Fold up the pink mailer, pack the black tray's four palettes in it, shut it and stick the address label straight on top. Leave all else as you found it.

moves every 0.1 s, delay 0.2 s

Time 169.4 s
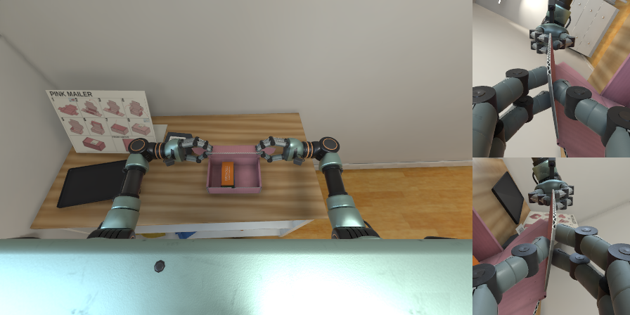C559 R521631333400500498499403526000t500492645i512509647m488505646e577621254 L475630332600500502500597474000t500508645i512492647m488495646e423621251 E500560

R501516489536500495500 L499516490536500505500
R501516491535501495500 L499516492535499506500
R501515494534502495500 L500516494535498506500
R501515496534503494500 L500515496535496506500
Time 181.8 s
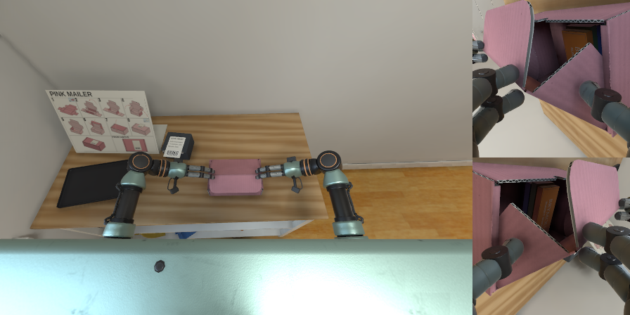C559 R526653321415553506448419472048t500467646i512534647m488532647e579623238 L472653320584553510447580526049t500533645i512465647m488469647e422622235 E500560

R500500499 L496499499t500513500i500490499m500487500
R501501500t500496500i500502500m500504500 L493498499499500500500t500520500i500478499m500479500
R501502500i500502500 L492499499495498498500t500524500i500473499m500475499
Rt500496500i500504500m500504500 L493502498491496497500t500522500i500477500m500477499
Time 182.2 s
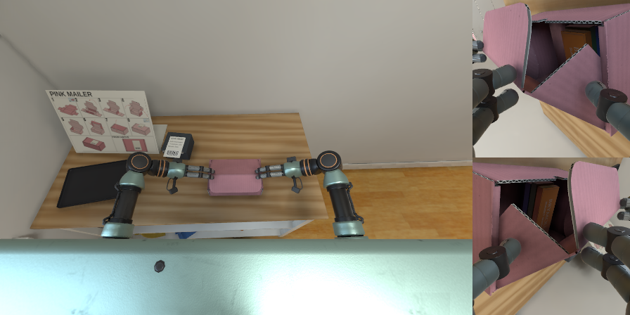C559 R526653321415552506448419472052t500465646i512535646m488534647e579623238 L471653320584553510447580526064t500541645i512461646m488461647e421622235 E500560

R501501500 L495504498487495496500
R502502500t500496500i500504500m500504500 L496505497484494495500t500508500
Ri500503500 L496506497483493494500
R501501500t500496500i500504500m500504500 L496506497482492494500t500501500m500499500
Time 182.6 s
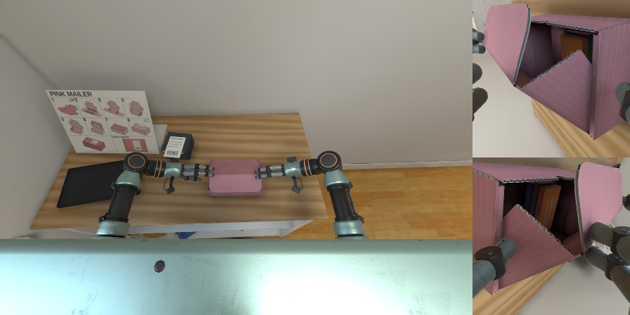C559 R527654322415552506448419472061t500461645i512539646m488538647e579623239 L469654320587549508450586510114t500566646i512434646m488435646e418621236 E500560

R501501500 L497506497482492494500
R501501499t500496500i500504501m500504500 L497506497482493494500
R501501499 L498506497483493495500
R501502500t500496500i500504500m500504500 L500506497482493495500
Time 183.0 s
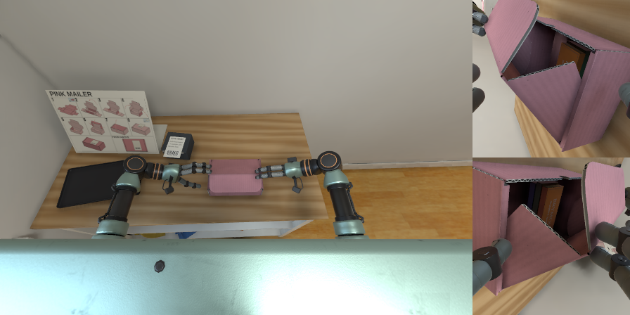C559 R528655322415552506448419472070t500457645i512545646m488542647e580623239 L467657318591542505460589477117t500568646i512433646m488434646e417621237 E500560

R502501500m500504500 L502506497482493494500
R502501500t500496500i500504500m500506500 L503506497483493494500
R501501500i500502500 L504505497483493495500
R501501499t500496500i500503500m500504500 L504505497484493495500
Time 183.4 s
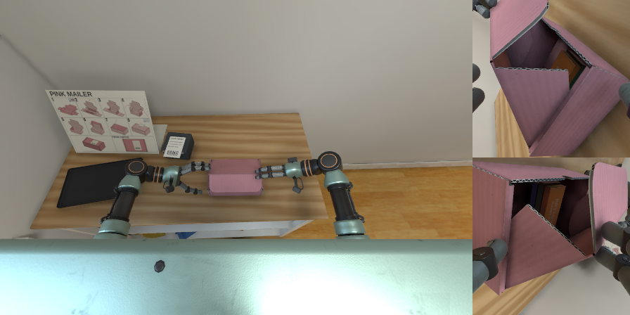C559 R528656322415552506448419472079t500453646i512550647m488547647e580622239 L467660318594534504472582450117t500568646i512433646m488434646e418621238 E500560

R501501499m500502500 L506504497488494495500
R501502500t500496500i500503500m500503500 L508503498493495496500
R501501500 L509501499497496496500
R501501500t500496500i500503500m500504500 L510500499500497496500
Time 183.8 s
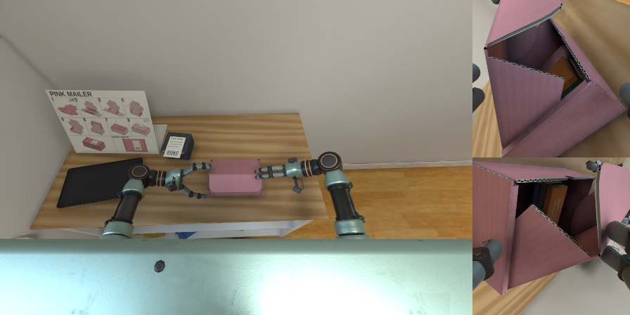C559 R529657323415552506448419472087t500449646i512554646m488551647e580622239 L470662317596528507483573434117t500568646i512433646m488434646e420622237 E500560

R501502500 L511500499501497497500
Ri500501500m500503500 L510500499501497497500t500495500i500505500m500505500
R501500499i500499500m500501500 L506501499m500506500
Ri500498500 L502502500502500500500t500496500i500505500m500506500
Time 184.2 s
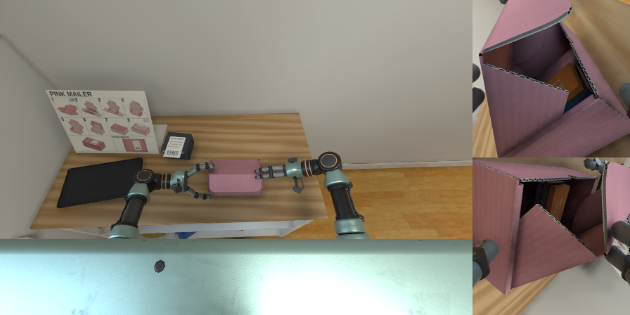C559 R529657323415552506448419472094t500445646i512558646m488555647e580622240 L475662317597523512491574433115t500566646i512434646m488435646e424622235 E500560

Ri500497501m500499500 L500502501503501500500t500498500i500503500
Ri500496501 L500502500502501500500t500498500i500502500m500500501
L500502500502501500500t500501501i500502501m500503501
R502499499t500494500i500501500m500505500 L500502500502501500500t500494501i500508501m500509501
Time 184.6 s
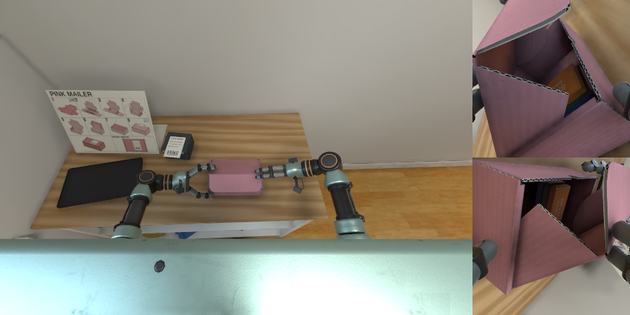C559 R529657323415552506448419472095t500445646i512557647m488555647e580622240 L475663318597522512490576435106t500562646i512439646m488438646e425623236 E500560

R511497499t500486500i500511500m500513500 Lt500487502i500513502m500515502
R521495500t500479498i500521498m500520498 L500501499t500483502i500516502m500517502
R524494500497501500500t500477494i500525493m500525493 Lt500493501i500506501m500508501
R520495501492503501500t500476488i500526487m500526487 Lt500497499i500501499
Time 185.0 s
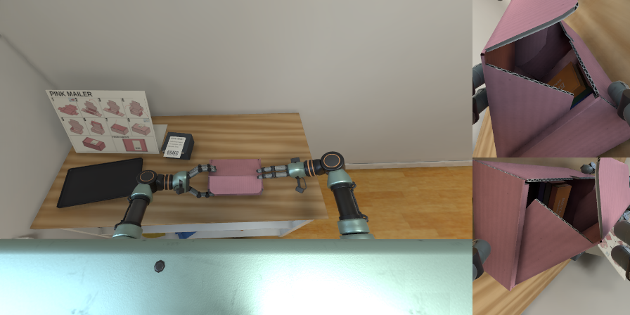C559 R533657323415553506448419472112t500435646i512564647m488564647e583622240 L475664318597522511490577437095t500557647i512446648m488444647e425623237 E500560

R513497502485506501500t500477484i500526484m500527484 Lt500500499i500497499m500503499
R506499503478509501500t500483487 Lt500500499i500499499m500502499
R502500504473511502500t500488490 Lt500499499i500501499m500503499
R499501503472511502500t500495495 L500499499
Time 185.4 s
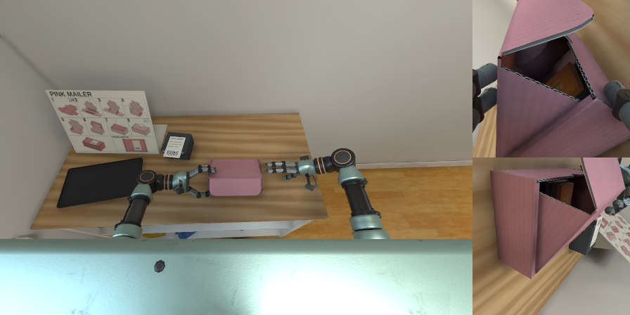C559 R540655324415553502447415495126t500403630i512599631m488599631e589619244 L475664318597522511490577437090t500555647i512448647m488448647e424623237 E500560

R498501503471512502500
R498501504470512502500 Lt500499500m500502500
R499501504470512502500 Li500499500
R499501504470512502500 Lt500501500
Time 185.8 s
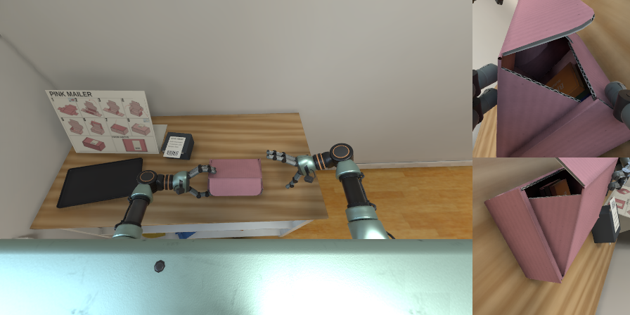C559 R540656325414550495452420535126t500399626i512602629m488602629e588619248 L475664318597522511490577437089t500555646i512450647m488448647e425623237 E500560

R497502503471512502500
R496502503471512502500t500499500
R494501503471512502500
R493501503471511502500 Lm500501500
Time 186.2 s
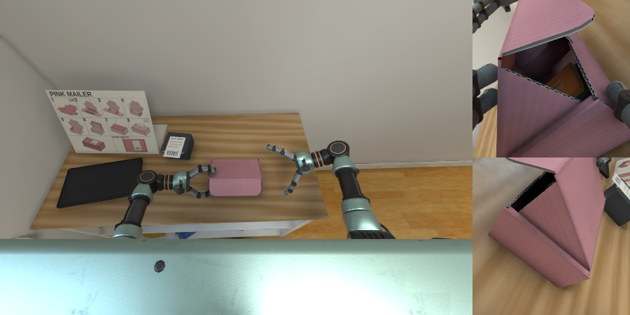C559 R539657327411544490464444575126t500399626i512602629m488602629e585619254 L475664318597522511490577437090t500556646i512450647m488448647e425623237 E500560

R492501503471512503500 Li500499500
R492501503470512503500
R492501503471512502500 Lm500502500
R492501503471512502500
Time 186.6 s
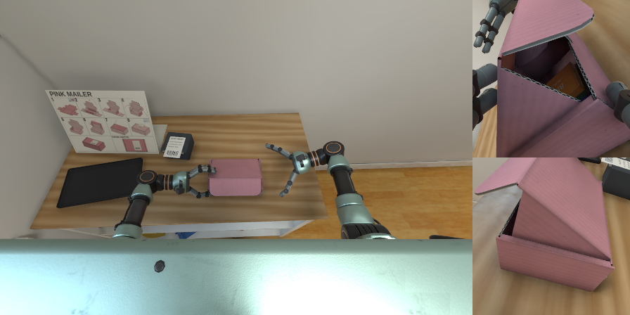C559 R535658329407535488483488598126t500398626i512602629m488602629e582619259 L475664318597522511490577437091t500556646i512449647m488448647e425623237 E500560

R491502502472511502500
R489502502475510502500
R485503501480508501500
R481504499486505501500
